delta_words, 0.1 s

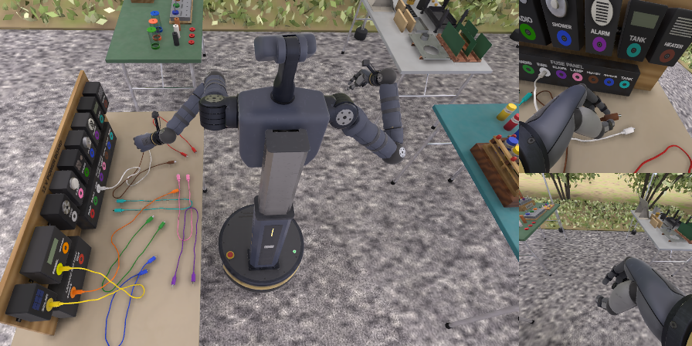R 485 940 1165, -51 85 15, 27 0 96, 13, tips 15 27 124, 16 67 126, 6 43 74, -10 40 66, -22 39 60. L -497 1164 974, -32 72 62, 89 0 45, 3, tips 16 -33 124, 16 -57 126, 7 -45 63, -10 -43 56, -22 -42 51. Base. Camera 2057, 5 82 56, 100 -6 0

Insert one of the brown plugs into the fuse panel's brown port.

R right 0 close 1t500500500i500500499m500500500r500500500l500500500 L left 9 up 4 near 12 ccw 14 close 3t502487496i502513495m500500500r500500500l500500500 B500500500
